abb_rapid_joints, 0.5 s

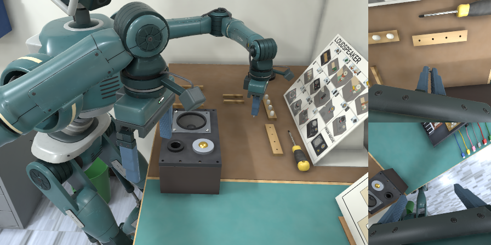R joints 125 63 -92 104 -66 114 -134, 382 -313 309, 0 0 -100, 0 -100 0, 110. L joints 90 48 -88 100 -90 92 53, 475 225 96, 1 0 -100, 2 -100 0, 8. Torso joints 320. Base. Camera 591 -676 656, -31 76 -57, 93 38 0
T_ROB_R: MoveAbsJ [125.3,62.6,-91.7,103.5,-65.6,114.3,-133.9], vmax, fine, tool0;
T_ROB_R: g_MoveTo 110.0;
T_ROB_L: MoveAbsJ [90.0,48.3,-88.1,100.1,-90.4,91.7,52.7], vmax, fine, tool0;
T_ROB_L: g_MoveTo 8.1;
Set_torso [320.4];
Set_base [0.0,0.0,0.0];

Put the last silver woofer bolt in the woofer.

T_ROB_L: MoveAbsJ [95.7,46.2,-86.0,114.8,-83.2,95.6,109.6], vmax, fine, tool0;
T_ROB_L: g_MoveTo 0.0;
Set_base [0.1,0.0,0.0];
